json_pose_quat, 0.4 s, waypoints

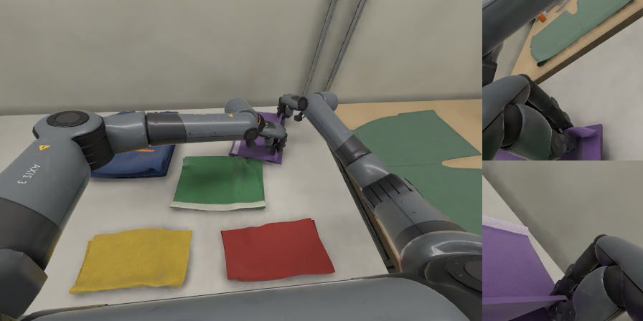R 765 -237 858, 30 17 -94, 83 44 35, 0, tips 16 32 122, 23 45 123, 6 46 124, -13 48 121. L 553 -167 868, 4 -14 -99, -19 97 -14, 0, tips 18 -41 123, 24 -57 126, 6 -57 124, -13 -48 121. Base. Head -5 52. Camera 125 -7 1366, 61 -5 -79, -9 -100 0
{"right": {"position": [0.765, -0.237, 0.858], "rotation": [0.088, 0.507, 0.844, 0.152], "gripper": 0.000, "thumb": [0.016, 0.032, 0.122], "index": [0.023, 0.045, 0.123], "middle": [0.006, 0.046, 0.124], "ring": [-0.013, 0.048, 0.121]}, "left": {"position": [0.553, -0.167, 0.868], "rotation": [0.011, -0.097, 0.993, -0.069], "gripper": 0.000, "thumb": [0.018, -0.041, 0.123], "index": [0.024, -0.057, 0.126], "middle": [0.006, -0.057, 0.124], "ring": [-0.013, -0.048, 0.121]}, "base": [0.000, 0.000, 0.000], "head": [-0.086, 0.908]}

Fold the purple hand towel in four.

{"right": {"position": [0.766, -0.240, 0.856], "rotation": [0.088, 0.510, 0.844, 0.140], "gripper": 0.042, "thumb": [0.016, 0.015, 0.123], "index": [0.026, 0.075, 0.125], "middle": [0.006, 0.077, 0.124], "ring": [-0.015, 0.074, 0.122]}, "left": {"position": [0.551, -0.170, 0.861], "rotation": [0.003, -0.098, 0.993, -0.063], "gripper": 0.043, "thumb": [0.016, -0.014, 0.124], "index": [0.027, -0.078, 0.124], "middle": [0.006, -0.078, 0.125], "ring": [-0.015, -0.075, 0.121]}}
